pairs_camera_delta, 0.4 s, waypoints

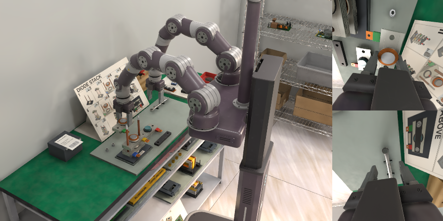R -59 -63 2359, 0 84 55, -83 -31 46, 63. L -208 55 2149, 0 83 56, -84 -30 45, 51. Base. Camera 1324, 0 -83 -55

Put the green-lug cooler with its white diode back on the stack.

R: position x=+0 y=+0 z=+0 rotation rx=+0.0 ry=+0.0 rz=+0.0 | L: position x=+32 y=-66 z=-133 rotation rx=-0.3 ry=+0.1 rz=-0.2 grip=-10 | base forward=+0 left=+0 turn_left=+0.0
